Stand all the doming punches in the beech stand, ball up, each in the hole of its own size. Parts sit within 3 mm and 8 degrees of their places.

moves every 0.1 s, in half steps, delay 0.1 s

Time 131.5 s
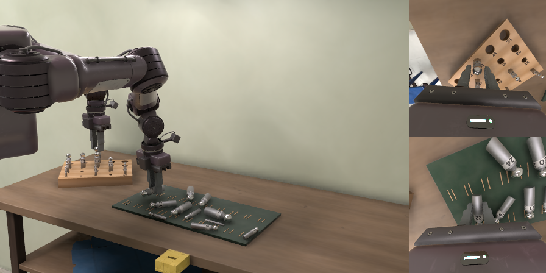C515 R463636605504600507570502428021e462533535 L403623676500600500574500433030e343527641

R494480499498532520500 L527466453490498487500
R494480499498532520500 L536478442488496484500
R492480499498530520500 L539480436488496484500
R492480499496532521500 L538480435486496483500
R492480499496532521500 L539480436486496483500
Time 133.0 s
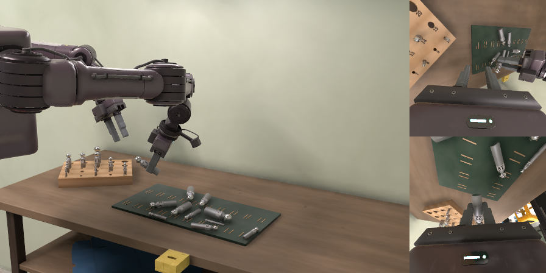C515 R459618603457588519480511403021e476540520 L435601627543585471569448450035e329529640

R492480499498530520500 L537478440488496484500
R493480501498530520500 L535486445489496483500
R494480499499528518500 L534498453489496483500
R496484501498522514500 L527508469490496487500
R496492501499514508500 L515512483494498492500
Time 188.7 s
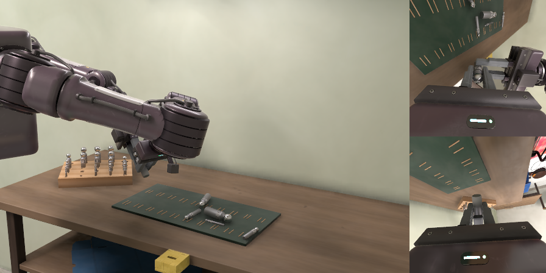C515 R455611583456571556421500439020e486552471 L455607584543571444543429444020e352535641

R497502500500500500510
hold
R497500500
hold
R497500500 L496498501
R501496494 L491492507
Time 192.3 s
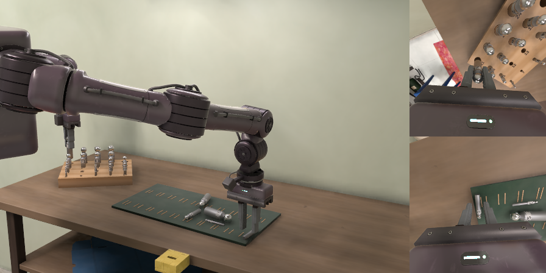C515 R530638542502600502419501559026e487548485 L379622673500600500561500421020e318529637

L498506501
R496502501 L497510500
R496504501 L497512500
R496506501 L498512501
L498512501
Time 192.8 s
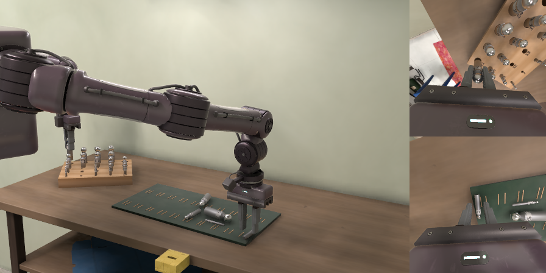C515 R530639543502600502419501559026e487548486 L379624673500600500561500421020e319529637

R497504500 L498512501
R497504500501500502500 L496512501
R494504499 L497512500
R494504499 L498512501
R496504498 L498512501
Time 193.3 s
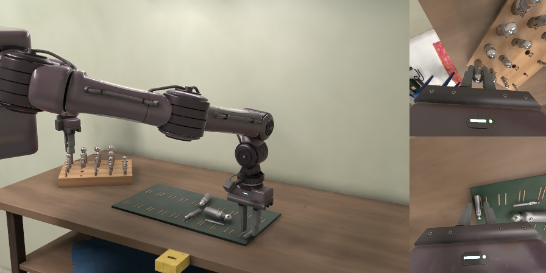C515 R530640543501600502419500559026e487549486 L379627673500600500561500421020e320530637

R497506500 L497512500
R496506501 L497512500
R496504501 L498512501
R497502500 L497512502
R496504498 L498512501
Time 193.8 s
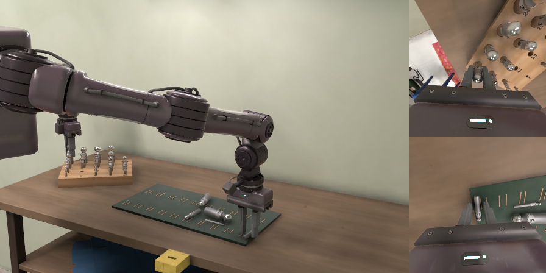C515 R530641543501600502419500559026e487549486 L379630673500600500561500421020e321531638

R494504499 L498512501
R496504501 L498512501
hold
hold
R497500500500500500474 L498502501500500500510
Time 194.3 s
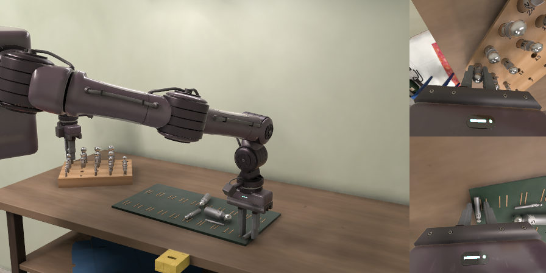C515 R530642543501600502419500559026e486550487 L379633673500600500561500421020e322531638

L498502501500500500508
hold
L496502501
hold
hold
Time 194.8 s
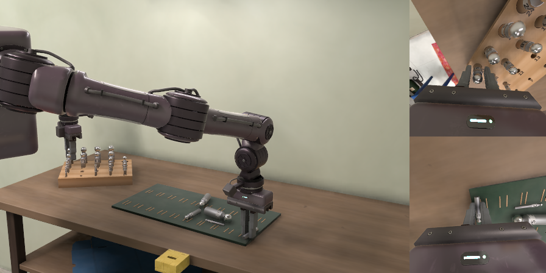C515 R530643543501600502419499559011e486550487 L379633673500600500561500421028e322531638

hold
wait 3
R496498498
hold
hold
R496498501
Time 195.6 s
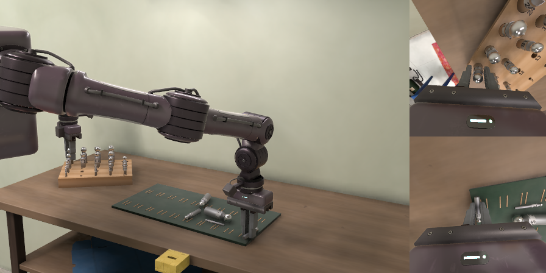C515 R530642542501600502419500559010e487550486 L379633673500600500561500421028e322531638

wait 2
R496488501 L498490501
R496474501502498499500 L497476500
R490454503504492499500 L502452496
R479438509510486500500 L509432488499502498497
R457442526517478499500 L525436470492502493500
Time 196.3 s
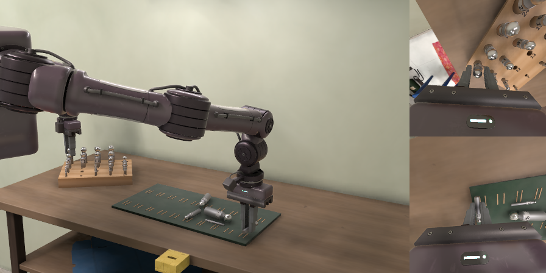C515 R530638543501600503418499558010e487547483 L379629673500600500561500421028e320530637

R432462540522472498500 L545454450485502491500
R418476551523470497500e499500453 L559470436481504489500e526484508
R413480558524470499500e498500461 L569478426480506488500e530484509
R410480557523470500500 L569480423479506486500e532488508
R409480556524470499500 L570478420476506486500
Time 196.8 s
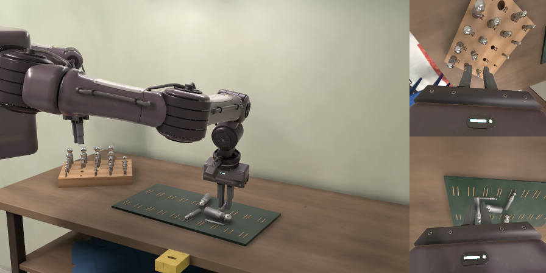C515 R512626554500597523406492533010e488545471 L393614658508599487558485420025e321527638

R409482553524470499500 L568478421477504487500
R408482554524470499500 L568478421479504486500
R409480556524470499500 L569478423478506484500
R408480554524470499500 L569478423478506484500
R408480554524470499500 L569478423479506486500
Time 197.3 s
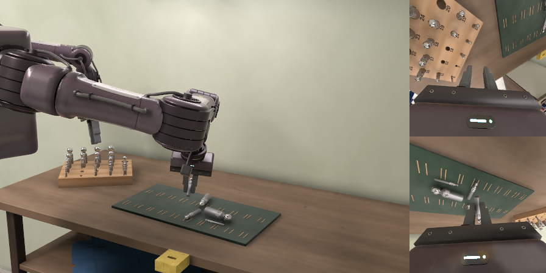C515 R488621569491590544401489502010e487549468 L413607636519592466550461423025e328527639

R408480554524468499500e498508504 L569476423479504486500e543496507
R409480553523468500500 L568476424479504486500
R408478554524470499500 L567476423479506486500
R408480551523472497500 L562484426479506486500
R410480550523472497500 L557492433481504485500
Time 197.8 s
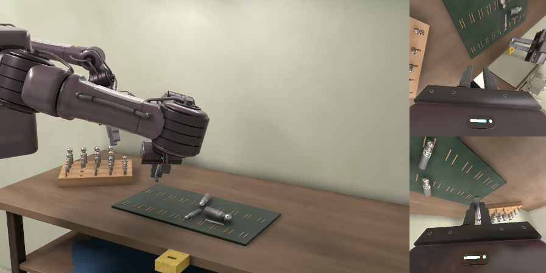C515 R463615584477578558404493471010e486553472 L433601614528581448540441430025e338527641

R425484541519476498500 L541502448486502488500
R450488527513484500500 L523510467489502493500
R473494514506492501500 L508508484
hold
L497502502
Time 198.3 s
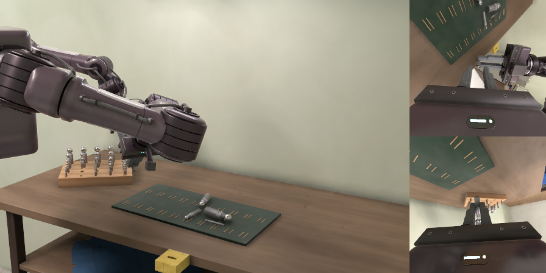C515 R446611593467569564411500454010e485557478 L443601602532571437533430437025e344532642

R499502498500500500500
hold
hold
L499506496
L501512489499500498500
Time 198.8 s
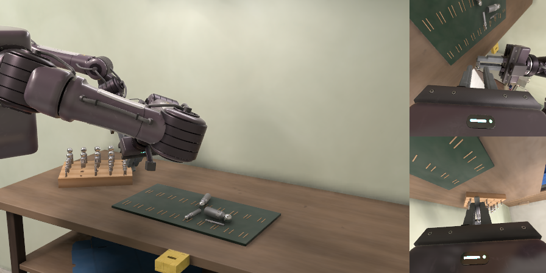C515 R446611593466569564412500453010e485557478 L443601602532571438533430437025e344532642

L505524481
L509532473
L508528474
L504520482499498498500e521504501
Re503492488 L501512492
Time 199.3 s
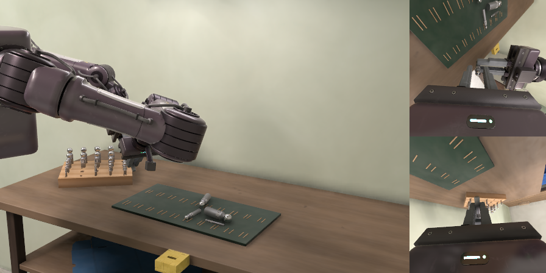C515 R447611593467569564412500453010e485557478 L445607596533571437533429437025e347535641

hold
L497500502502500499500
L497500502502500499475
hold
hold
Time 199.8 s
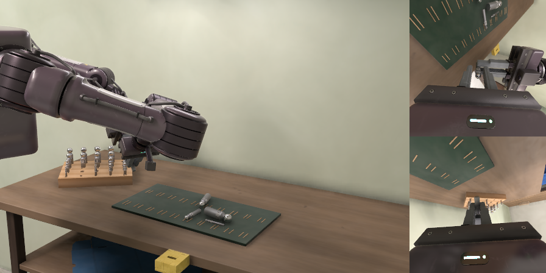C515 R446611593467569564412500453010e485556478 L446608595534570437532429438025e347534642

L497502500
hold
hold
R497500502500500500511
hold
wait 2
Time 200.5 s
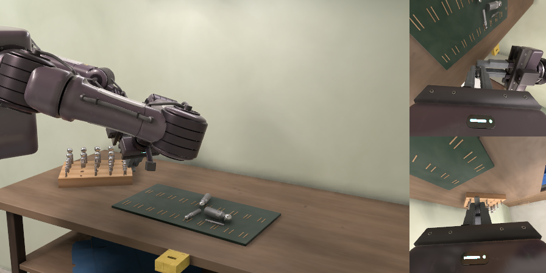C515 R446611593466569564412500453010e485556478 L446608595534570437532429438011e347534642

hold
hold
R497502500
R501496494 L493494508
R506490488 L487486515
R520490480496498495500 L471484535505500504500
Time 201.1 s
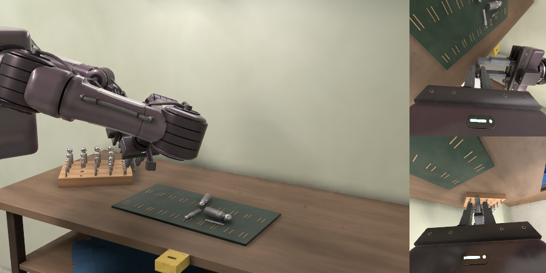C515 R447610593466569564412500453021e485555478 L445608596534570437532429438011e347534642

R536496475491494492512 L453488554515498509500
R556510474485490487500 L436496570523498513500
R570526476479488483500 L423508580528498516500
R578534477475486481500 L418516587530496519500
R582536479474486480500 L416516588532496521500
